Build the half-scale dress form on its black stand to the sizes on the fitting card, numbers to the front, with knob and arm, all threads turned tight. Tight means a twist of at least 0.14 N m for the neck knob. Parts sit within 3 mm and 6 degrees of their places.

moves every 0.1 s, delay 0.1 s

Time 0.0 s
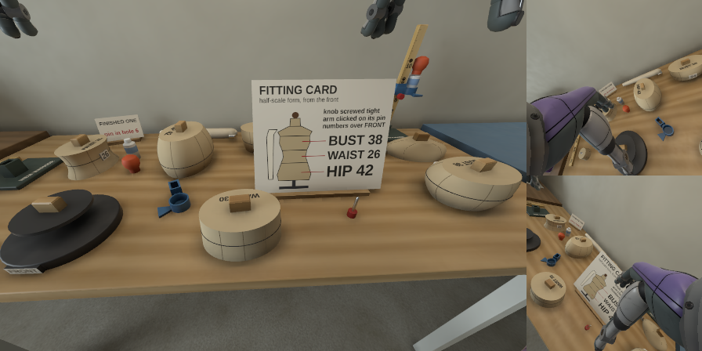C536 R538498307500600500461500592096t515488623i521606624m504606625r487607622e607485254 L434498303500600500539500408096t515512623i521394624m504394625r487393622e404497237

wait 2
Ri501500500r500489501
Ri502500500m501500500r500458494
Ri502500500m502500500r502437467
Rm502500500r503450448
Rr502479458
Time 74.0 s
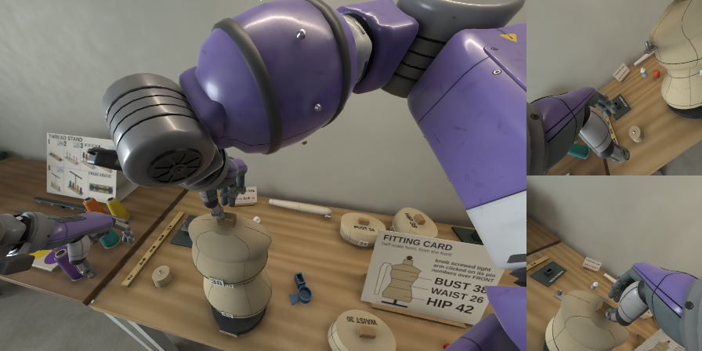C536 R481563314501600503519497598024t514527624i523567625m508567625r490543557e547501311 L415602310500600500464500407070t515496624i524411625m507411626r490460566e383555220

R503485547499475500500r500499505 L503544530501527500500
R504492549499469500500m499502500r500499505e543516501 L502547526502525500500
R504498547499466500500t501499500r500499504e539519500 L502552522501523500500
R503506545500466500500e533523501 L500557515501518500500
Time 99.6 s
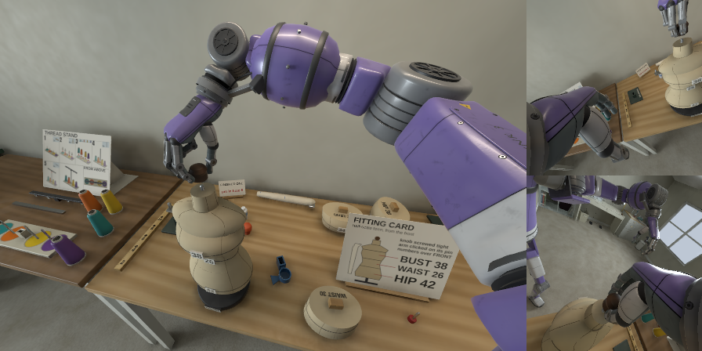C536 R467556325499600499422498438024t515527624i523566625m506566625r490543556e551521318 L394554280500600500506500400066t515494625i524413625m506412625r490460566e381529187

hold
hold
hold
hold
R500502500500500501500
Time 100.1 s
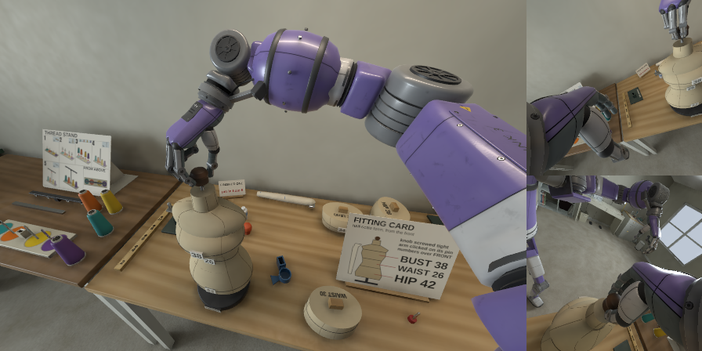C536 R467557325498600499421498438024t515527624i523566625m506566625r490543556e552522318 L395554280500600500506500400066t515494625i524413625m506412625r490460566e382529187

R499503501
R499505501500500501500
R499505500
R500506500
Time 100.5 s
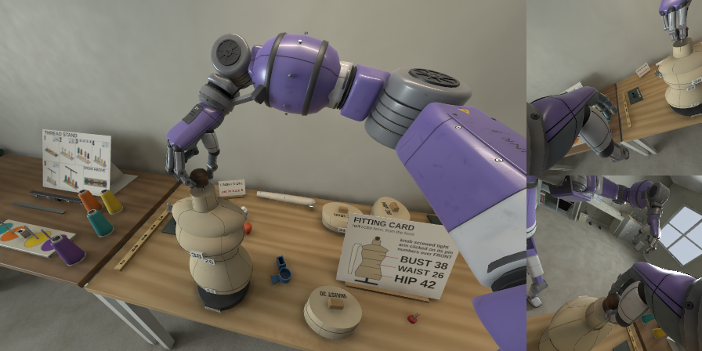C536 R467559325497600499422497438024t515527624i523566625m506566625r490543556e552523318 L395554280500600500506500400066t515494625i524413625m506412625r490460566e382529187

R500506500
R501507500
R500506500
R500504500
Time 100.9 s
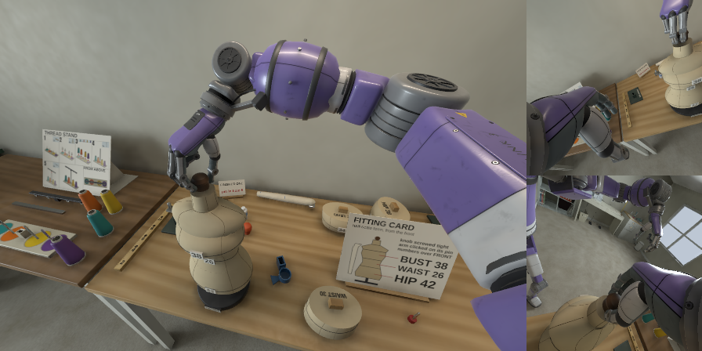C536 R467561325497600499421497438024t515527624i523566625m506566625r490543556e553524318 L395554280500600500506500400066t515494625i524413625m506412625r490460566e381529187

hold
hold
R500501500500513500500
R500501500500527500500t501517495i499492498m500491496
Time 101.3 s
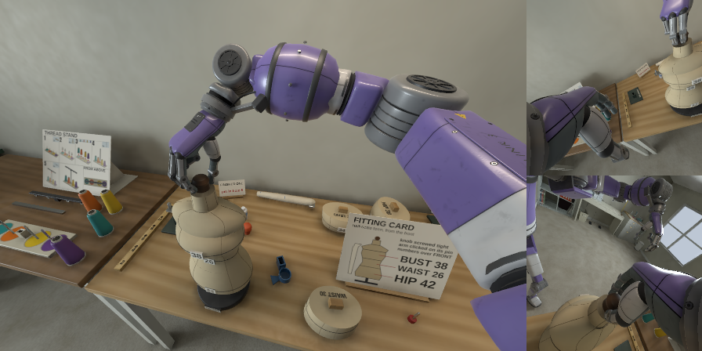C536 R467561325497600499418497443024t515527624i523566625m506566625r490543556e554524318 L395554280500600500506500400066t515494625i524413625m506412625r490460566e382529187

R501501500501539500500t501519495i499491498e531483491
R500501500501547500500m500490496
R500501500500549501500e523464485
R500501500500546501500
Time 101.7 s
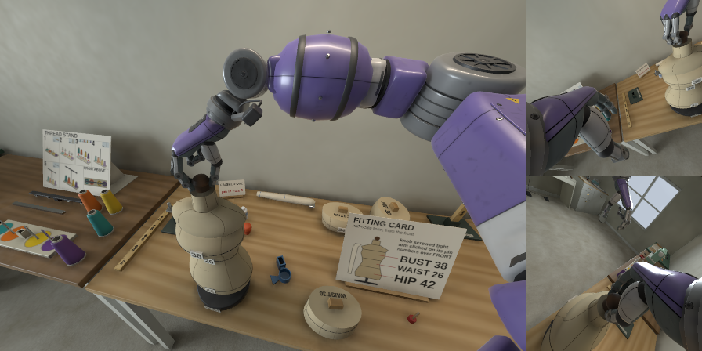C536 R467562325497600502400497501023t514527624i524565625m506566625r490543556e565515314 L394554281500600500506500400066t515494625i524413625m506412625r490460566e381529187

R500501500500544501500t503520494
R500501499500543501500
R500501500500544501500
R499501500499548500500
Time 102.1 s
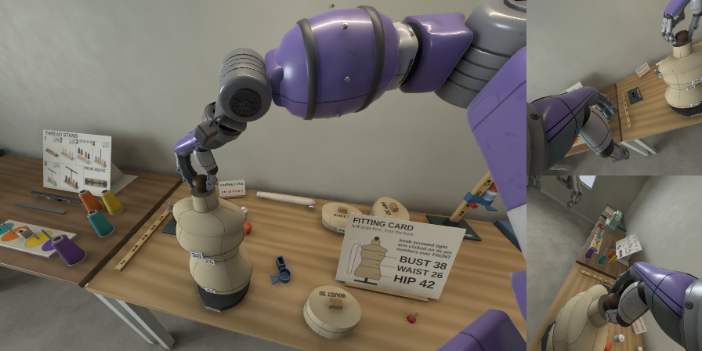C536 R467562325498600503419496558023t514528624i524566625m506566625r490543556e563502309 L394554281500600500506500400066t515494625i524413625m506412625r490460566e381529187

R499501500499553500500
R499501500500555500500e450476491
R500501500501555499500
R500501500500556499500e441486488
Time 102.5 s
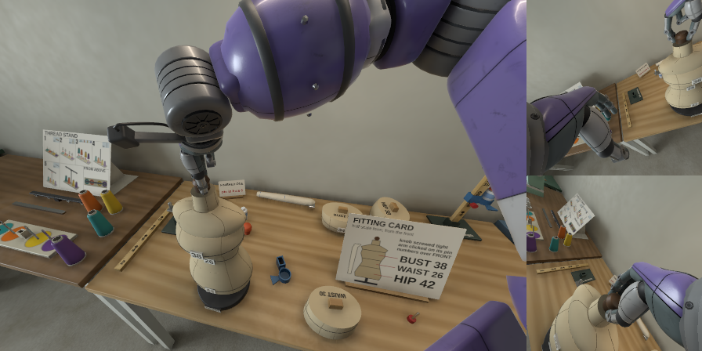C536 R467562325500600503481497598023t514528624i524566625m506566625r490543556e545493306 L395554280500600500506500400066t515494625i524413625m506412625r490460566e381529187

R499501500500555499500
R500501500500554499500
R500501499500555500500
R500501499500556500500
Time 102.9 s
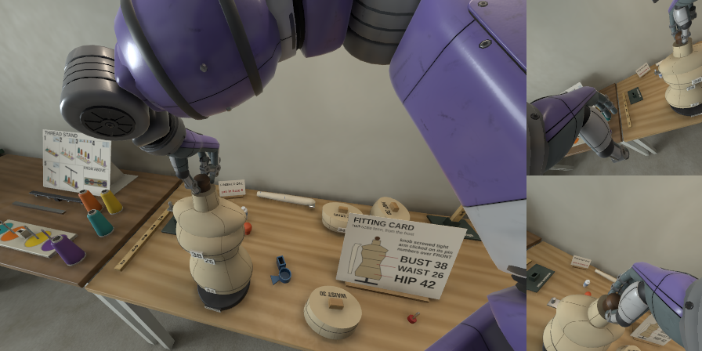C536 R467562325502600503555497584023t514528624i524566625m506566625r490543556e524493302 L395554280500600500506500400066t515494625i524413625m506412625r490460566e382529187

R499501499499555500500
R499501499499554500500t504519494i498491497
R499501499499553500500
R499501499499547499500e476517495
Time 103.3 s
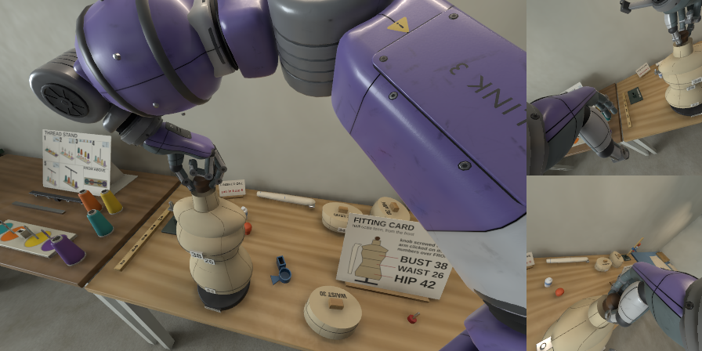C536 R467562325503600500598497521023t515528624i523566625m506566625r490543556e511502301 L395554280500600500506500400066t515494625i524413625m506412625r490460566e381529187

R500501500499536500500e480506492
R499500500500522500500
hold
hold
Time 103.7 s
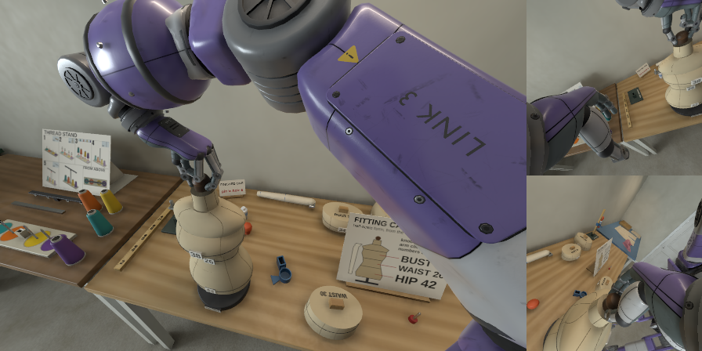C536 R467561325503600499599497486023t515528624i523566625m506566625r490543556e505503299 L395553280500600500506500400066t515494625i524413625m506412625r490460566e382529187

hold
Rt501515496i499492498m500492498
R500501500500497500500t500506499i500497499m500497499
R501501500500486500500t500499500i500501500m500501500e507498504
R501501500500472500500t500499500i500501500e515498509
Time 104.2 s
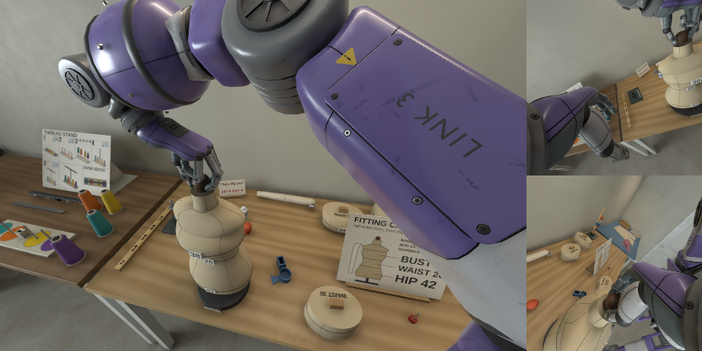C536 R467561325503600499599497490025t515527624i524567625m506566625r490543556e507503299 L395553280500600500506500400066t515494625i524413625m506412625r490460566e382529187

R500501500500459501500t500498500i500502500m500502500
R500500500500450501500t500498500i500502500m500502500
R500499499500445500500t499496500i500504500m500505500r500500501e530478501
R500499499500443500500t499496500r500499505
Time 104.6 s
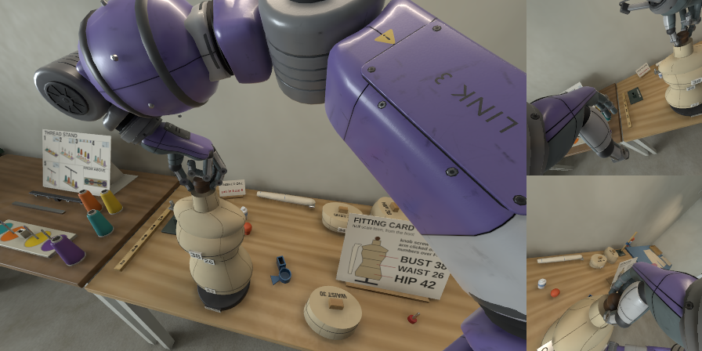C536 R467562325502600501587498549030t516524624i523569625m506569625r490543556e517497302 L395554280500600500506500400066t515494625i524413625m506412625r490460566e382529187

R500500499500444500500r500497506
R501500500500444500500i500501500r500498507
R501500500500444500500r500499505
R501500500499445500500
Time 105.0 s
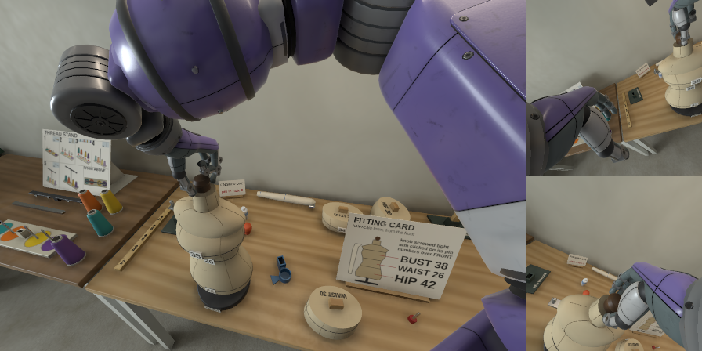C536 R467561325501600503526497597036t515521624i523572625m506573625r490540563e535494306 L395553280500600500506500400066t515494625i524413625m506412625r490460566e382529187

R500500499499444500500r500500502e556513511
R501501500499445500500
R501501500500445501500e550523507
R501501501499446501500
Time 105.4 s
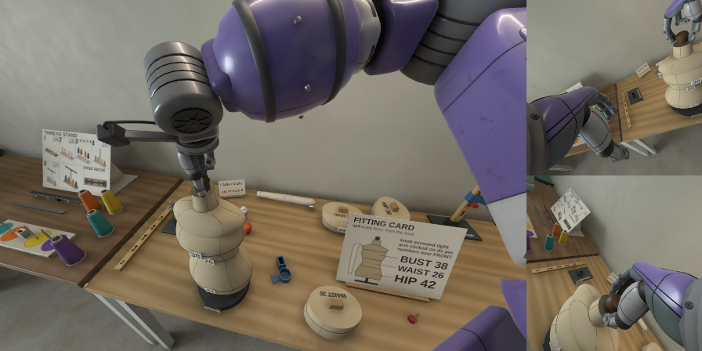C536 R467562325500600502449498586037t515521624i524572625m506573625r490540566e557502310 L395554280500600500506500400066t515494625i524413625m506412625r490460566e382529187

R500500501499449500500
R500501502499453500500
R499500502499454500500
R500500501499453500500e498544514
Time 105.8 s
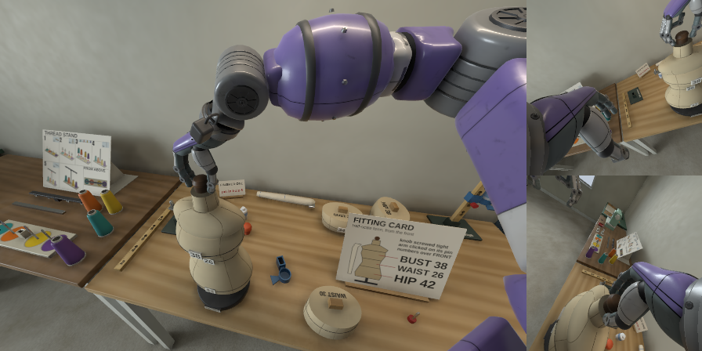C536 R467562325498600501405498532037t515521624i524572625m506573625r490540566e565513313 L394554280500600500506500400066t515494625i524413625m506412625r490460566e381529187

R500501500500451500500e487551516
R501502501500447500500
R500501501500446500500
R499500500500452500500
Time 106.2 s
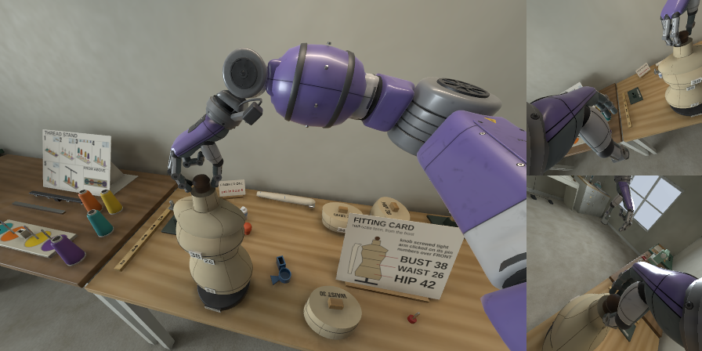C536 R467561325498600500407498463037t515521624i524572625m506573625r490540566e556529318 L394554280500600500506500400066t515494625i524413625m506412625r490460566e381529187

R499501499500463500500
R500500499500480499500
hold
hold
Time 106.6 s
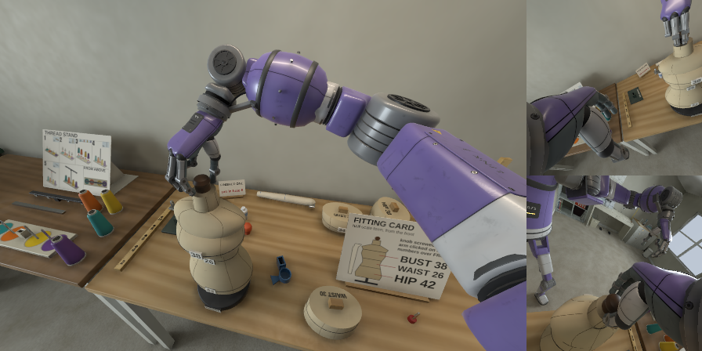C536 R467562325498600498432498427037t515521624i524572625m506573625r490540566e547531319 L395554280500600500506500400066t515494625i524413625m506412625r490460566e382529187

R500500500500500500500
hold
hold
Rt500504500i500498500m500497500
Rt500509500i500492500m500491500
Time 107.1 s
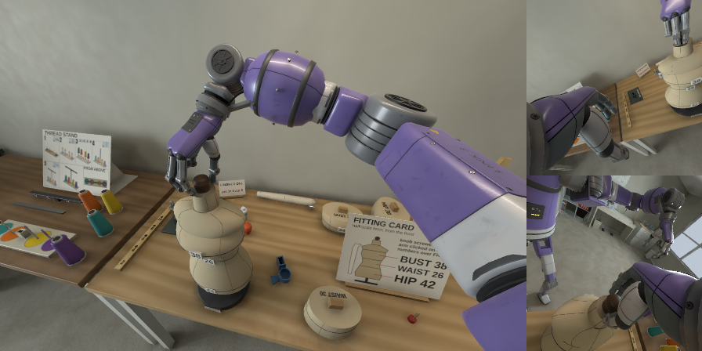C536 R467561325498600498432498427037t515521624i524572625m506573625r490540566e547531319 L395554280500600500506500400066t515494625i524413625m506412625r490460566e382529187

Rt500502500i500500501m500499500
Rt501507498i500499500m500498499r500500499
Rt501513497i499497499m500497498r500500497
Rt501513496
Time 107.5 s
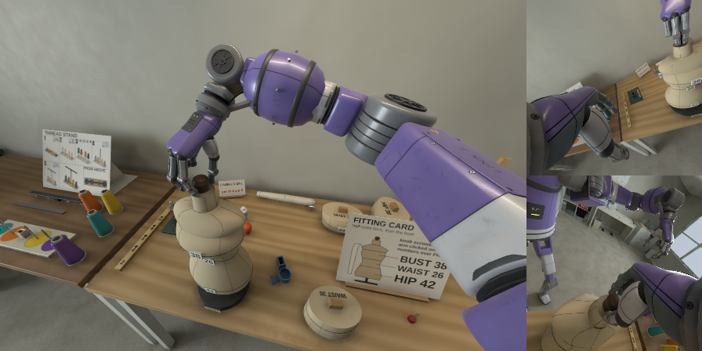C536 R467561325499600498432498427027t515527624i523569625m506569625r490540565e547531319 L394554280500600500506500400066t515494625i524413625m506412625r490460566e381529187

Rt501511497i499495498m500495498r500500497
Rt501513497i500492498m500492498r500500497
R500500500500503500500
R500500500500515500500r500500497
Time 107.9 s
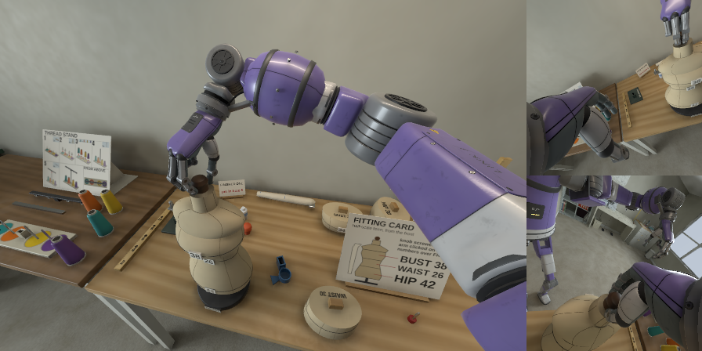C536 R467562325499600498431498427024t516529624i524567625m506568625r490540561e547531319 L394554280500600500506500400066t515494625i524413625m506412625r490460566e381529187

R500500500501528500500t501514496i499494499e528493497
R500500500501541500500t501516496i499493499m500492498r500501497
R500500500500550500500t502517495
R499501500500553501500t502518495m500491497r500501498
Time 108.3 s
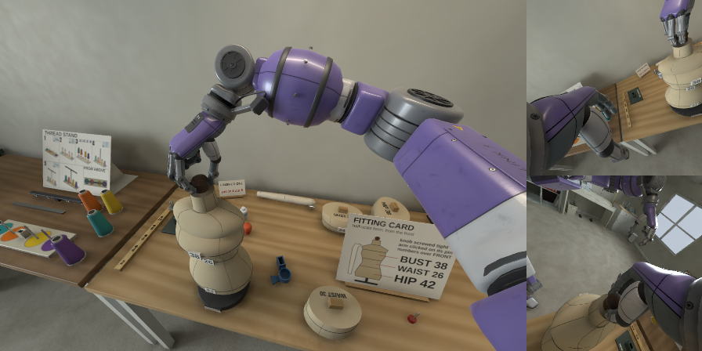C536 R467562325499600500407499464024t515528624i524566625m506567625r490541558e560527318 L394554281500600500506500400066t515494625i524413625m506412625r490460566e381529187

R499501500500550501500t503519494i498492498m499490496r500501499e521477491
R499501499500549501500r500501499
R499500500499549501500r500501499
R499500500500551501500i499492498m500491497
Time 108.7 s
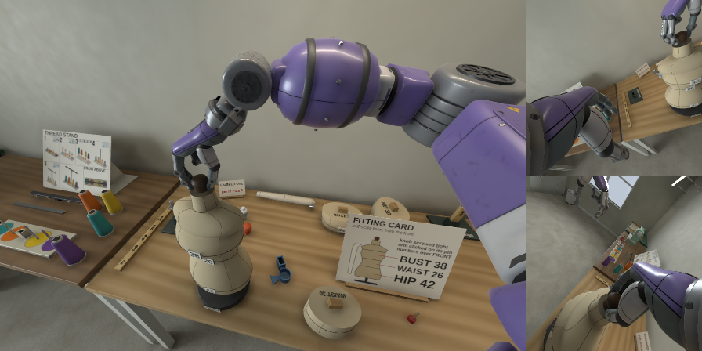C536 R467562325499600502406498534023t515528624i523566625m506567625r490542556e565518315 L394554281500600500506500400066t515494625i524413625m506412625r490460566e381529187

R499500501500553500500e473475499
R499500501500556500500
R499500501500557500500
R499500502501557500500e446483496
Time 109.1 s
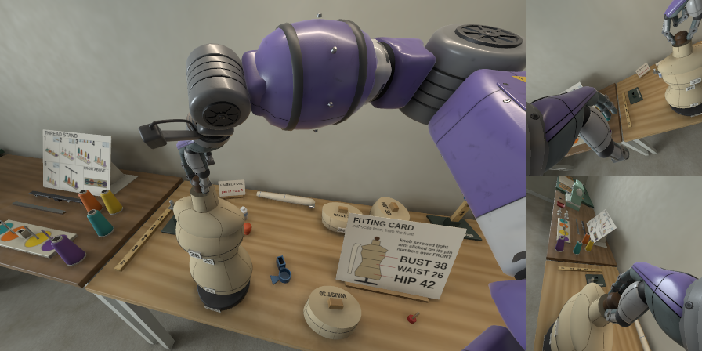C536 R467562325499600502455498589023t515528624i524566625m506567625r490543556e551509314 L394554281500600500506500400066t515494625i524413625m506412625r490460566e381529187

R500500502501556500500
R500501500500557500500e443481486
R500501500500557499500e446476479
R500500500500557499500e448481477
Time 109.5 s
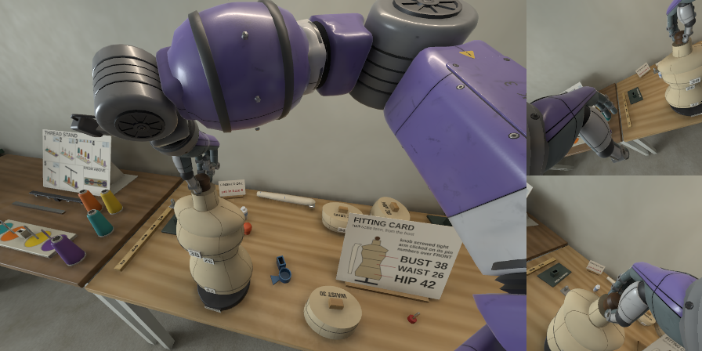C536 R467562325500600502531498595023t515529624i524566625m506567625r490543556e530501309 L395554281500600500506500400066t515494625i524413625m506412625r490460566e381529187

R500500500500557500500e454492480
R500500500500556500500e458499482
R500500500500555500500
R500500500500551500500
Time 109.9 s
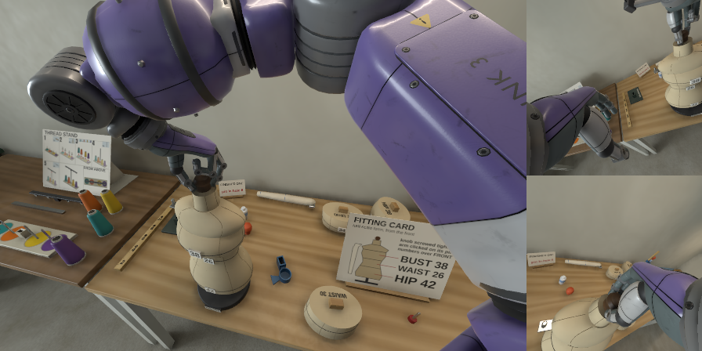C536 R467562325502600501590497542023t515529624i524566625m506567625r490543556e513500301 L395554280500600500506500400066t515494625i524413625m506412625r490460566e382529187

R501501501500542500500e481513496
R501500501501529500500e486504494
R500500500501514500500
hold
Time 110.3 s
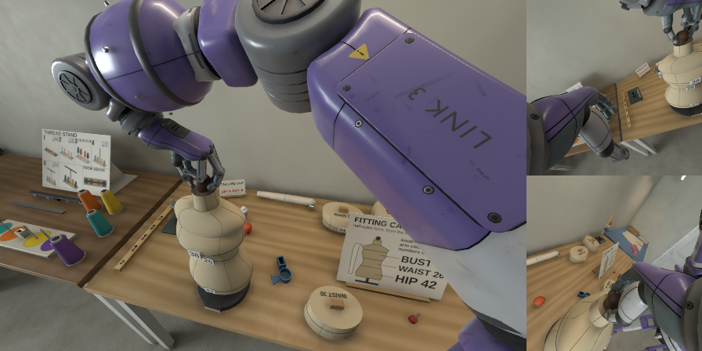C536 R467561325503600501600497492023t515529624i524566625m506567625r490543556e507503299 L395553280500600500506500400066t515494625i524413625m506412625r490460566e382529187

hold
hold
R500500500500499500500t503516495i499493498m500492497
R501500500500496500500t501507498i500497499m500496499
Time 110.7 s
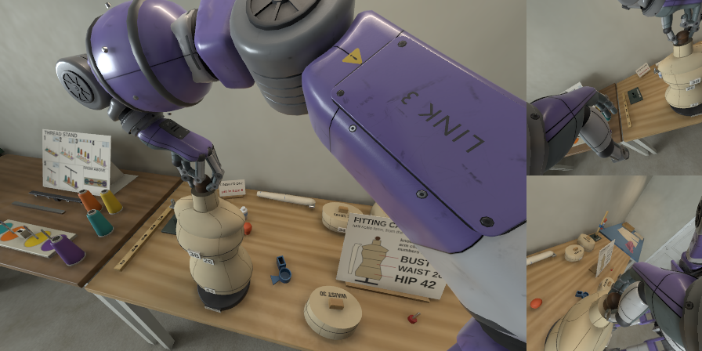C536 R467562325503600500600497491023t515529624i524566625m506567625r490543556e507503300 L395554280500600500506500400066t515494625i524413625m506412625r490460566e382529187

R501500500500486500500t500499500i500501500m500501500e508497503
R501500500500473500500e516498508
R500500500500459500500t499499500i500502500m500502500
R500501500500450500500t499499500i500502500m500502500
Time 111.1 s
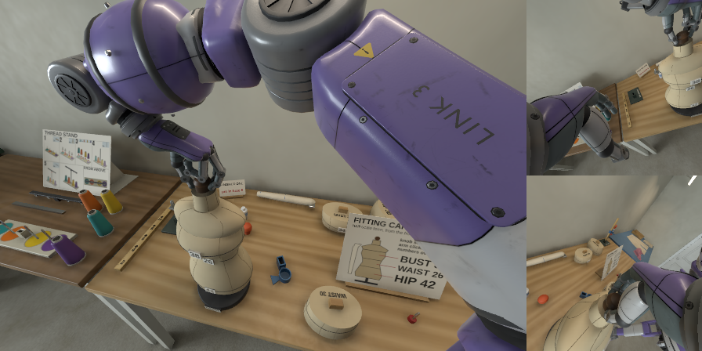C536 R467562325502600501598498517027t516526624i524568625m506568625r490543556e512502302 L395554280500600500506500400066t515494625i524413625m506412625r490460566e382529187

R500499500500445500500t499496500i500505500m500505500
R501499500499445500500t500495500r500498505e537485506
R501500500499445500500m500502500r500497506
R501500499499444500500r500498506e547493508
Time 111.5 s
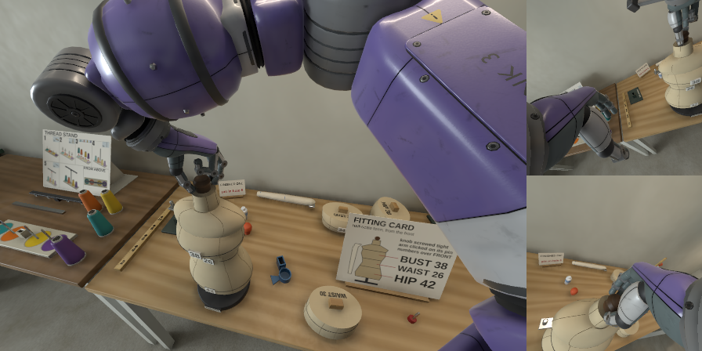C536 R467562325501600502558498582036t515522624i524572625m506573625r490541558e527496305 L395554280500600500506500400066t515494625i524413625m506412625r490460566e382529187

R500500499500445501500r500500505
R500500499500445501500r500500504e555505509
R501500500500445500500
R501500500500444500500
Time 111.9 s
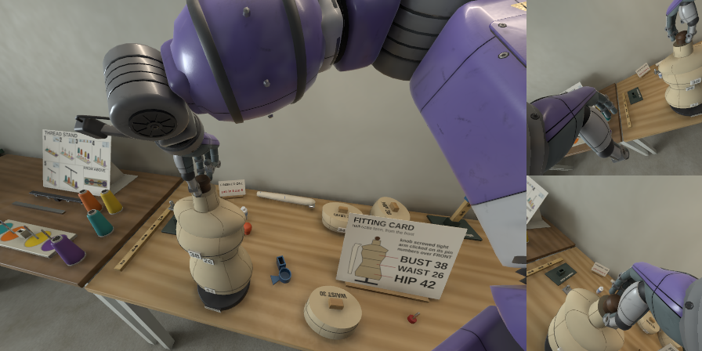C536 R467562325499600502483498598037t515521624i524573625m506573625r490540565e548498309 L394554280500600500506500400066t515494625i524413625m506412625r490460566e382529187

R501501501499446500500r500500501e548525507
R501501501499447500500
R500500501499449500500
R500500501499452501500
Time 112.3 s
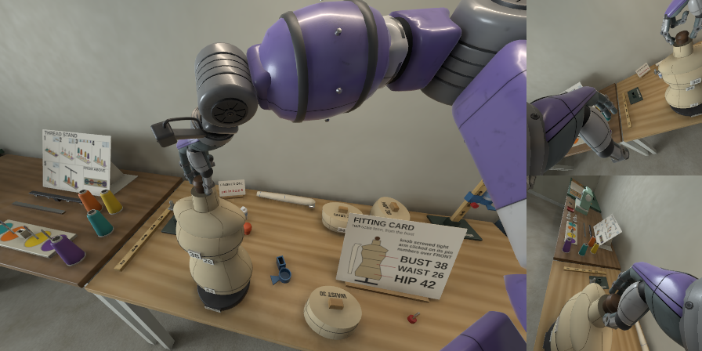C536 R467562325499600501419498558037t515521624i524573625m506573625r490540566e564508312 L395554280500600500506500400066t515494625i524413625m506412625r490460566e381529187

R499500502499453501500e507538511
R499501502500451500500e494549515
R500502501500448500500e481546515
R500501500500446500500
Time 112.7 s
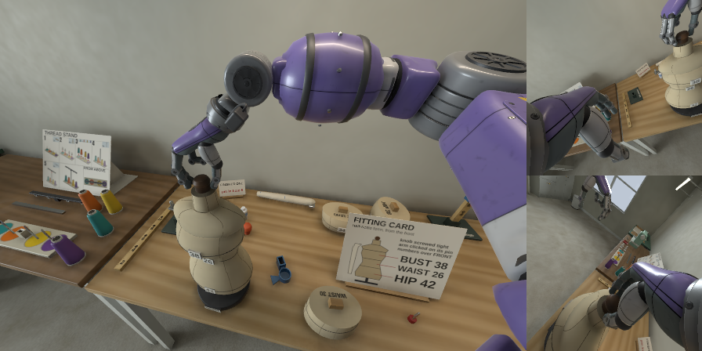C536 R467561325498600500400498494037t515521624i524573625m506573625r490540566e562525317 L394554280500600500506500400066t515494625i524413625m506412625r490460566e381529187

R500501500500447500500
R499500499500454500500
R499500499500468500500
R500500500501483500500
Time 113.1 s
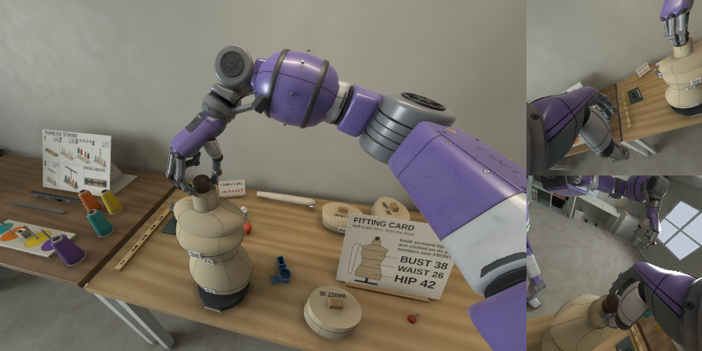C536 R467562325498600498426497432037t515521624i524573625m506573625r490540566e548531319 L395554280500600500506500400066t515494625i524413625m506412625r490460566e382529187

hold
hold
hold
Rt500504500i500496500m500496500
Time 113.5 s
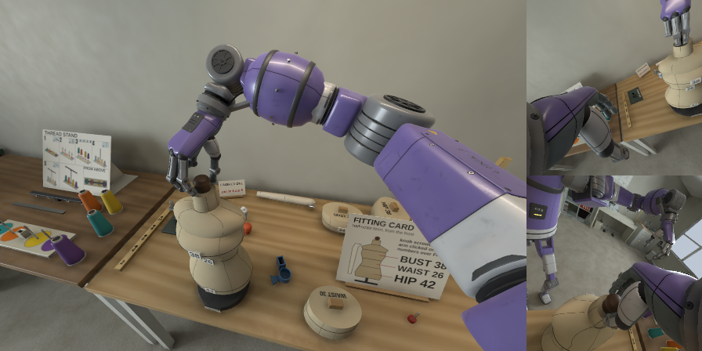C536 R467562325498600498433498426037t515521624i524573625m506573625r490540566e547531319 L394554280500600500506500400066t515494625i524413625m506412625r490460566e381529187

Rt500510500i500490500m500490500
Rt500503500i500499500m500499500
Rt501509498i499497499m500497499r500501498
Rt501515496i499495498m500495497r500500497
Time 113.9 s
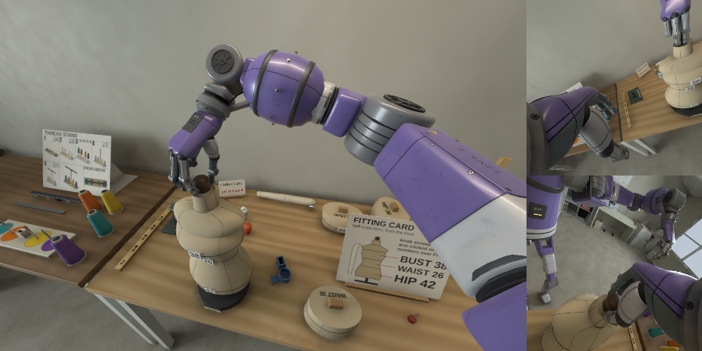C536 R467562325498600499433498426027t515526624i524568625m506568625r490540566e547531319 L394554280500600500506500400066t515494625i524413625m506412625r490460566e381529187

Rt502517495i499492498m500493497r500500497
R500500500500505500500t501517495i499490498m500491497r500500497
R500500500500517500500r500500497
R500500499500531500500r500500497e530493497
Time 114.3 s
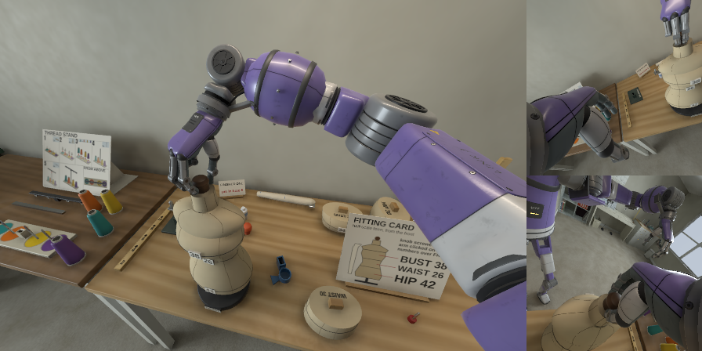C536 R467562325499600499426498433024t515528624i524567625m507567625r490540561e549531319 L395554280500600500506500400066t515494625i524413625m506412625r490460566e382529187

R501500500500545500500t502517495m499491497r500500497
R501500500500552500500r500501497
R500500499500552501500
R499500499500550501500e520476491
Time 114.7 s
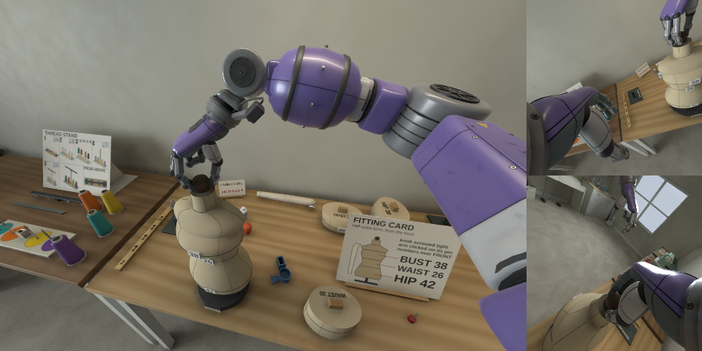C536 R467562325499600500400499493023t514528624i524566625m506567625r490541558e563525317 L394554280500600500506500400066t515494625i524413625m506412625r490460566e381529187

R499500499500549500500t503517495r500501498
R500500500500548500500
R499500500500550500500
R499500500500554500500
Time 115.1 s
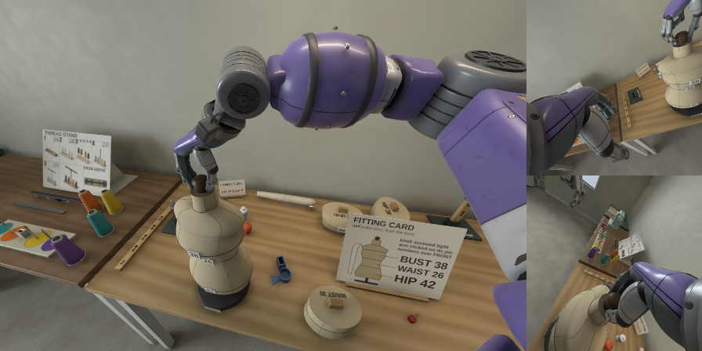C536 R467562325499600501419499559023t515528624i524566625m506567625r490542556e563515315 L395554280500600500506500400066t515494625i524413625m506412625r490460566e381529187

R499500500501557500500e460476499
R499500500501557500500
R499500501501557500500e446481495
R499500501500557500500
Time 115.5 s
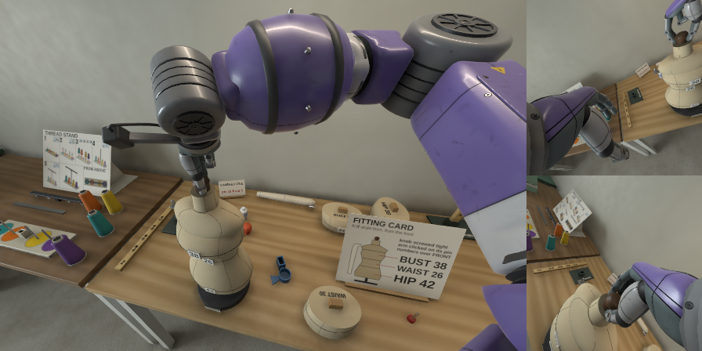C536 R467562325500600502485498599023t515528624i524566625m506567625r490542556e545508314 L394554281500600500506500400066t515494625i524413625m506412625r490460566e381529187

R499500500500556499500e445480485
R499500500500558499500e445476478
R500500500501558499500e449480476
R500500500501557500500e454488477
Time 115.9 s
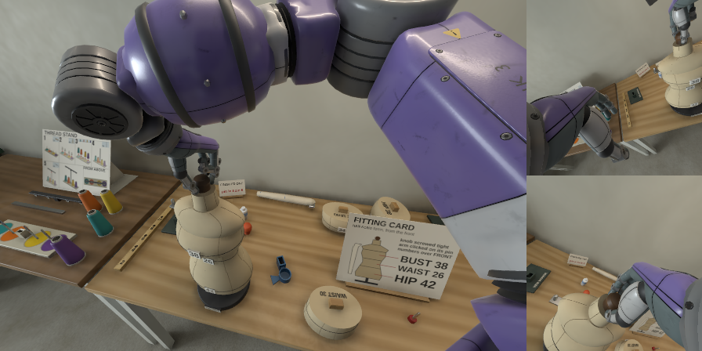C536 R467562325502600502560497580023t515528624i524566625m506567625r490542556e524499306 L395554280500600500506500400066t515494625i524413625m506412625r490460566e382529187

R500500501501556500500e458498481
R499499501500554500500
R500500501500549500500
R500500501500541500500e480511494
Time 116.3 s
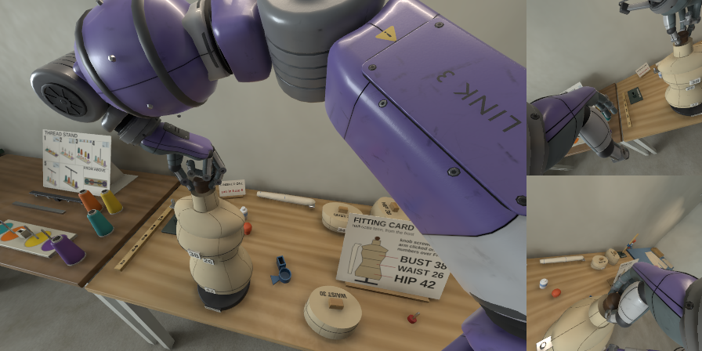C536 R467562325503600500599497515023t515528624i524566625m506567625r490542556e510503301 L395554280500600500506500400066t515494625i524413625m506412625r490460566e382529187

R500500500500525500500
R500499500501511500500
hold
hold
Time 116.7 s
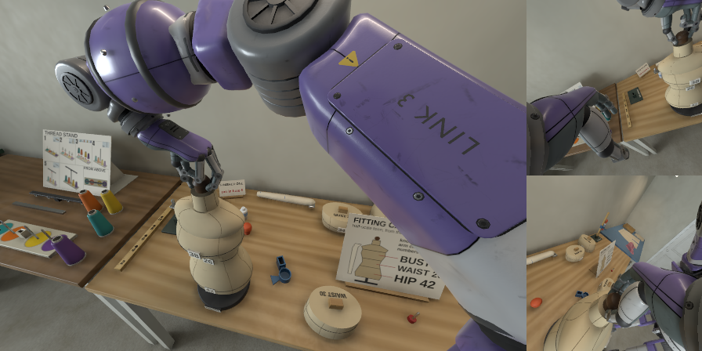C536 R467562325503600500600497492023t515528624i524566625m506567625r490542556e506504300 L394554281500600500506500400066t515494625i524413625m506412625r490460566e382529187

R500500500500499500500t503516496i499493498m500493498r500501500
R500500500500496500500t501507498i499497499m500497499
R501501500500486500500t500499500i500501500m500501500r500499500e507497503
R501501500499473500500r500499500e515497507
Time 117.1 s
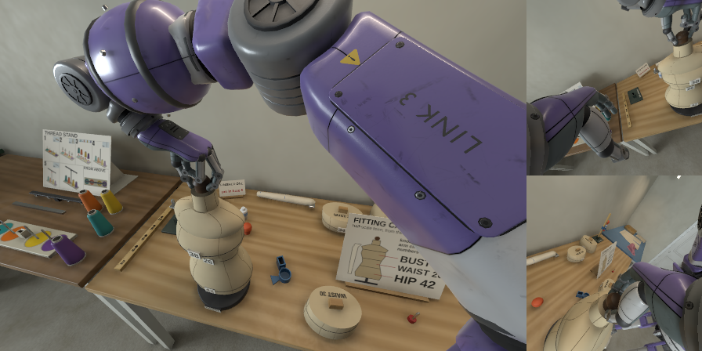C536 R467562325503600500600497500025t515527624i523567625m506567625r490543556e507503300 L394554281500600500506500400066t515494625i524413625m506412625r490460566e382529187

R500500500500459500500t500499500i500501500m500502500
R500499500500449501500t500498500i500502500m500502500e528479502
R500498499500445501500t500497500i500504500m500504500
R501500499499444500500
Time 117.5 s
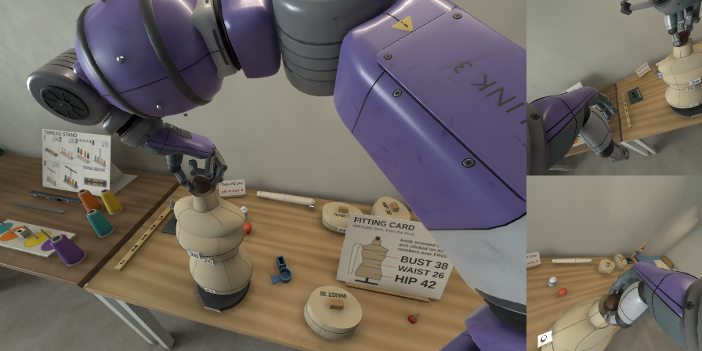C536 R467562325502600502578498562031t515524624i524570625m506570625r490542556e518497302 L395554280500600500506500400066t515494625i524413625m506412625r490460566e382529187

R501501500499444500500m500501500r500500502
R501500500500444500500t500498500i500501500m500501500r500499505
R501500500500444501500i500501500r500499507
R500500499499444500500e555508511
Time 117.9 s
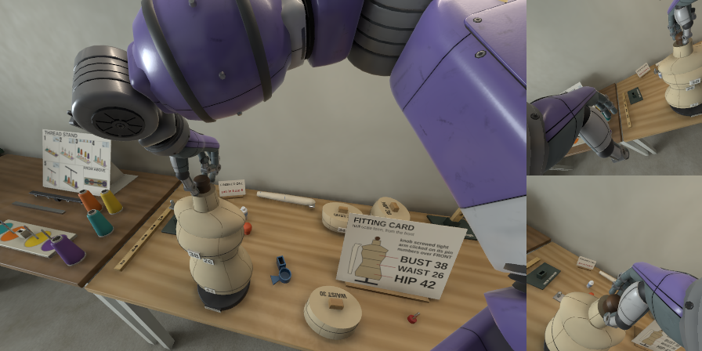C536 R467562325500600502510498599035t515522624i524572625m506572625r490541561e537495307 L395554280500600500506500400066t515494625i524413625m506412625r490460566e382529187

R501500500499444500500r500499505
R501500500500445500500e553520508
R501501500500445501500
R501501501499447501500
